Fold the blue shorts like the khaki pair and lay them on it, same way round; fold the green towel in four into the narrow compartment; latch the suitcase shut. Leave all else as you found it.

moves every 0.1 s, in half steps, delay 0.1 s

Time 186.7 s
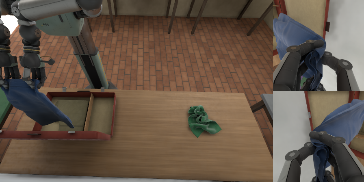C559 R351636337501567426503574567001t500493645i523491641m500512649r477500645e281571399 L382636336493567426496426433001t500503641i523502641m500485647r477496643e456566394

hold
hold
hold
hold
hold
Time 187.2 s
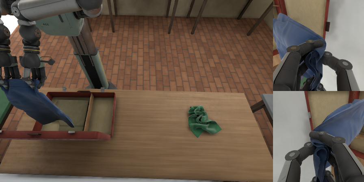C559 R351636337501567426503574567001t500493645i523491641m500512649r477500645e281571399 L382636336493567426496426433001t500503641i523502641m500485647r477496643e456566394

hold
hold
hold
hold
hold
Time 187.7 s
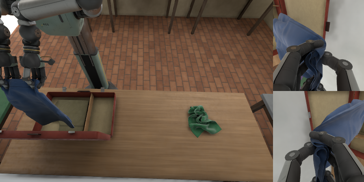C559 R351636337501567426503574567001t500493645i523491641m500512649r477500645e281571399 L382636336493567426496426433001t500503641i523502641m500485647r477496643e456566394

hold
hold
hold
hold
hold
hold
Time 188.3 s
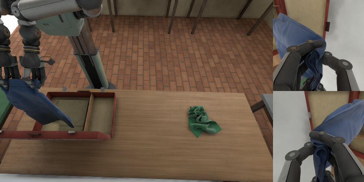C559 R351636337501567426503574567001t500493645i523491641m500512649r477500645e281571399 L382636336493567426496426433001t500503641i523502641m500485647r477496643e456566394

hold
hold
hold
R500518504503498499500e498502499 L501518507504498502500e496500498
R500538506506498500500e500498500 L501538509506498500500e489494500
R498546510508498501500e504496502 L500546511509500499500e487492501
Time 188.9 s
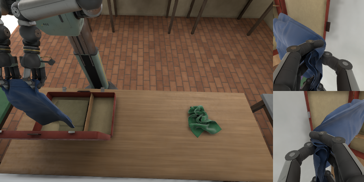C559 R351639338502568427503573568001t500493645i523491641m500512649r477500645e282571399 L382639337493568427497427432001t500503641i523502641m500485647r477496643e455565394

R500548511509498499500e508494501 L500548511509500499500e487494501
R501546513509500499500e511492500 L502546512508500501500e490506494
R500546515509500499500e512494498 L503546514508500501500
R500544515509500499500e507504494 L503544514509500499500
R502546516509500499500e503516488 L502546516509500499500
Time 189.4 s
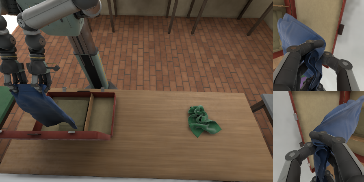C559 R351652340502574432503568574001t500493644i523491641m500512649r477500645e284569399 L382652339493574433497432426001t500503641i523502641m500485647r477496643e452567392

R500546515509500499500e500524485 L502546516511500500500
R500546517511500500500e500524485 L501544518511500500500
R501544520511500500500e502522486 L501542518509500499500
R502542522509500499500 L502542520509500499500
R502540527509500499500 L503540525509500499500
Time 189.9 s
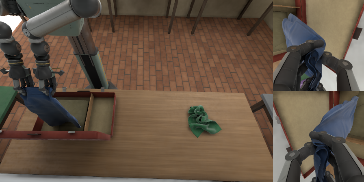C559 R351664343502579439503561579001t500493644i523491641m500512649r477500645e285575395 L383664342494579439497439421001t500503641i523502641m500485647r477496643e451572389

R503540529509500499500 L504540528509500499500
R504540532507500499500 L507538531506500500500
R505538535507500499500 L507538535506500500500
R506536539506500500500 L508538538507500499500
R507536542504500500500 L509536541507500499500
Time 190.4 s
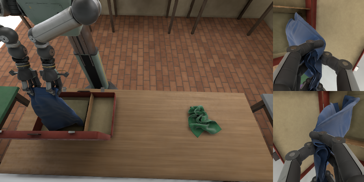C559 R353675351503584445503555584001t500493644i523491641m500512649r477500645e288580392 L384675350494583445497445416001t500503640i523502641m500484647r477496643e451577386

R509536542504500500500 L511536543506500500500
R509536542506500500500 L509534541506500500500e499516493
R509534542506500500500e518514488 L509536541506500500500e494516493
R508534540507500499500e517516490 L508536540506500500500t500479486
R508536540507500499500 L509536541507500499500
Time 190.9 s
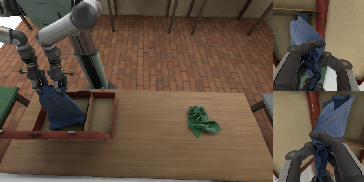C559 R355684360503586449503551586001t500493644i523491641m500512649r477500645e292583389 L386684359494586450497450414001t500503640i523502641m500484647r477496643e450581384

R506534539506500500500 L508534540
R506534539506500500500 L508534540504500500500
R508534540506500500500 L508534538506500500500e505538489
R509536541506500500500 L510536539506500500500
R508534540504500500500 L510536539507500499500
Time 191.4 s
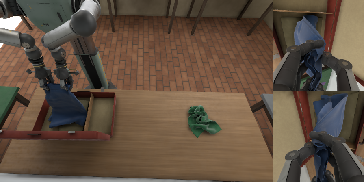C559 R356694370503589455503545589001t500493644i523491640m500512649r477500645e297589386 L388694369494589455497454411001t500503640i523502641m500484647r477496643e448588381

R508534538505500498500 L508534538507500499500
R506534537507500499500 L508534538506500500500
R506534539507500499500 L508534538506500500500
R506534537506500500500 L508534538507500499500
R506534537508500501500 L508534538509500499500
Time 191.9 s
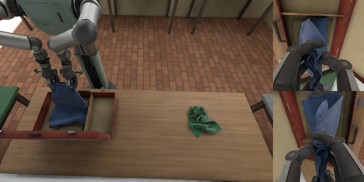C559 R359704380504592460503540592001t500494644i523490640m500513649r477500645e303596383 L390704379494592460497460408001t500503640i523502641m500484647r477496643e446596379

R507534535509500499500 L510534534508500501500
R509534536507500499500e513528495 L510536534506500500500t500479486
R508532533507502499500e515524495 L509532532507500499500
R504520521 L504518521
R501506509502500501500
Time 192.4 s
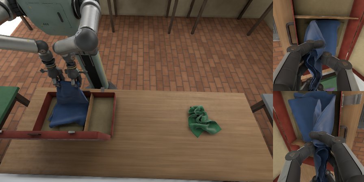C559 R361715390503594467504533594001t500494644i523490640m500513649r477500645e309605381 L392715389495594467496467406001t500502640i523502641m500484647r477496643e445605377

hold
hold
hold
hold
hold
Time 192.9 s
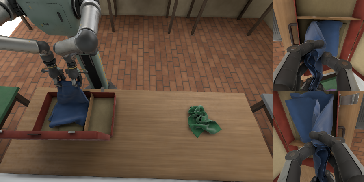C559 R361715390503595467503532595001t500494644i523490640m500513649r477500645e309605381 L392715389495594468496467406001t500502640i523502641m500484647r477496643e445605377

hold
hold
hold
hold
hold
R496486490498500499500 L499488491
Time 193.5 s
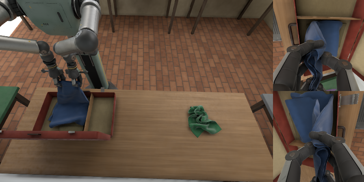C559 R361715390503595467503532595001t500494644i523490640m500513649r477500645e309605381 L392715389495594468496467406001t500502640i523502641m500484647r477496643e445605377

R494472478 L496476479497500501500
R493468474496500500500 L495470474
R493468475 L495470474496500500500
R493466475 L495470474
R493466474496500498500 L495468474
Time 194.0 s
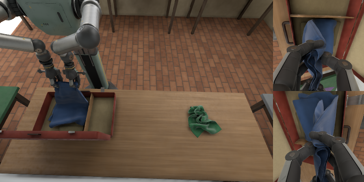C559 R360707383503594466503534594001t500494644i523490640m500513649r477500645e303598382 L391708382494594465497465406001t500502640i523502641m500484647r477496643e449599379

R495466476 L495468476498500499500
R494466478496500500500 L495468476496500500500e508472507
R493464475 L495466474
R495464476497500501500 L496468477
R493464474497500501500 L495468474496500498500
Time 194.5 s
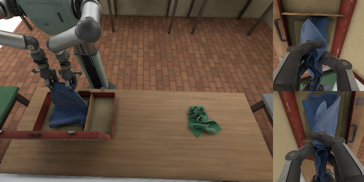C559 R359700376503593463503537593001t500494644i523490640m500513649r477500645e299593384 L390700375494593464496463407001t500502640i523502641m500484647r477496643e451593380

R493466474496500498500 L496466472496500500500
R492464471496502498500 L494466472
R492462471 L494466472497498501500
R493462475497500501500e479474513 L495464474
R494462478e486474514 L498464480496500498500
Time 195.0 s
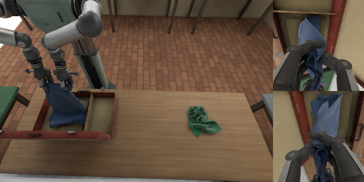C559 R357689368503592461503539592001t500494644i523490640m500513649r477500645e293586388 L388691366494592461497461408001t500502640i523502641m500484647r477496643e454587383

R495462485496500500500e487476512 L499464487
R497460492e487478512 L499464493
R498460504e493476512 L501464503497500501500
R499458513498500499500 L502462512
R499456519496500500500 L502460520496500498500
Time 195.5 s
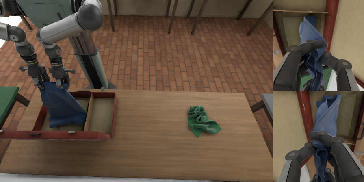C559 R356681366503591459503541591001t500494644i523490640m500513649r477500645e291580390 L388683365494591459497459409001t500503640i523502641m500484647r477496643e455582385

R499460523 L503462525
R500474517 L501478518
hold
hold
L502500501
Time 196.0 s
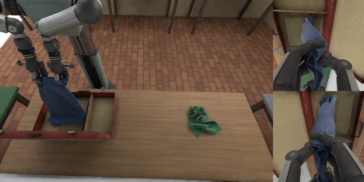C559 R357674369503591458503542591001t500494644i523490640m500513649r477500645e291575393 L388677368494591458496458409001t500503640i523502641m500484647r477496643e455577387

R498498504
hold
hold
hold
hold
